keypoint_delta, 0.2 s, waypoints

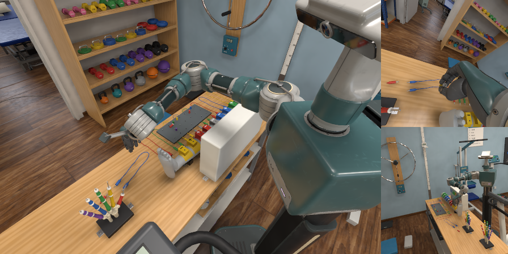R -240 570 493, -12 99 -3, -53 -4 84, 4, tips 16 37 124, 21 55 125, 4 57 126, -13 51 121, -28 53 110. Base. Camera 1577, 0 68 73, 100 1 0

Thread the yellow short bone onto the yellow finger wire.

R489492462498499501498499490t500508497i500496498m500495498r500500500l500500500 B500500500
